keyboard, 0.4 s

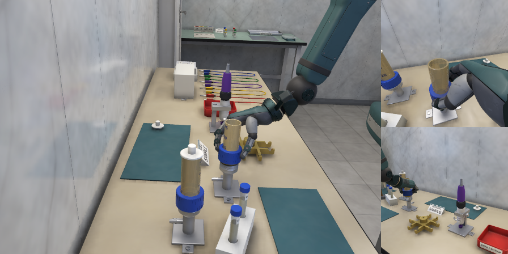R 116 395 741, -36 73 -57, -84 0 54, 51, tips 14 12 124, 21 78 125, 4 78 125. Base. Camera 514, 2 41 91, 100 -4 0

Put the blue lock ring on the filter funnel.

> a1 f13 x15
